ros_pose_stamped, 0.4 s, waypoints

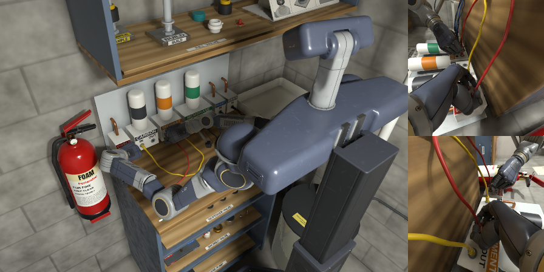R 671 91 66, 73 2 -68, -3 100 0, 0, tips 18 38 104, 20 53 105, 6 44 70, -10 40 62, -21 40 56. L 667 302 69, 73 -1 -69, 2 100 0, 2, tips 18 -34 107, 18 -57 108, 6 -43 69, -10 -40 61, -21 -40 56. Base. Camera -330 622 1040, 62 -45 -65, -58 -82 1
right_pose: {position: {x: 0.6707, y: 0.0913, z: 0.0660}, orientation: {x: -0.014, y: 0.917, z: 0.005, w: 0.398}}
right_gripper: {position: 0.0000}
right_thumb: {thumb_x: 0.0184, thumb_y: 0.0377, thumb_z: 0.1041}
right_index: {index_x: 0.0197, index_y: 0.0527, index_z: 0.1048}
right_middle: {middle_x: 0.0063, middle_y: 0.0435, middle_z: 0.0705}
right_ring: {ring_x: -0.0101, ring_y: 0.0404, ring_z: 0.0625}
right_little: {little_x: -0.0208, little_y: 0.0395, little_z: 0.0565}
left_pose: {position: {x: 0.6672, y: 0.3018, z: 0.0690}, orientation: {x: 0.009, y: 0.918, z: -0.004, w: 0.396}}
left_gripper: {position: 0.0016}
left_thumb: {thumb_x: 0.0182, thumb_y: -0.0337, thumb_z: 0.1068}
left_index: {index_x: 0.0184, index_y: -0.0570, index_z: 0.1080}
left_middle: {middle_x: 0.0064, middle_y: -0.0435, middle_z: 0.0692}
left_ring: {ring_x: -0.0096, ring_y: -0.0401, ring_z: 0.0613}
left_little: {little_x: -0.0206, little_y: -0.0395, little_z: 0.0557}
base: {forward: 0.0000, left: 0.0000, turn_left: 0.000}

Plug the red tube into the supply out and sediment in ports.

right_pose: {position: {x: 0.6704, y: 0.0924, z: 0.0684}, orientation: {x: -0.015, y: 0.917, z: 0.006, w: 0.400}}
right_gripper: {position: 0.0002}
right_thumb: {thumb_x: 0.0192, thumb_y: 0.0501, thumb_z: 0.0985}
right_index: {index_x: 0.0214, index_y: 0.0418, index_z: 0.1003}
right_middle: {middle_x: 0.0064, middle_y: 0.0436, middle_z: 0.0650}
right_ring: {ring_x: -0.0100, ring_y: 0.0407, ring_z: 0.0576}
right_little: {little_x: -0.0210, little_y: 0.0401, little_z: 0.0526}
left_pose: {position: {x: 0.6672, y: 0.3018, z: 0.0686}, orientation: {x: 0.009, y: 0.918, z: -0.004, w: 0.396}}
left_gripper: {position: 0.0000}
left_thumb: {thumb_x: 0.0208, thumb_y: -0.0566, thumb_z: 0.0913}
left_index: {index_x: 0.0234, index_y: -0.0363, index_z: 0.0928}
left_middle: {middle_x: 0.0064, middle_y: -0.0435, middle_z: 0.0643}
left_ring: {ring_x: -0.0096, ring_y: -0.0410, ring_z: 0.0575}
left_little: {little_x: -0.0208, little_y: -0.0400, little_z: 0.0530}
base: {forward: -0.0001, left: 0.0000, turn_left: 0.000}
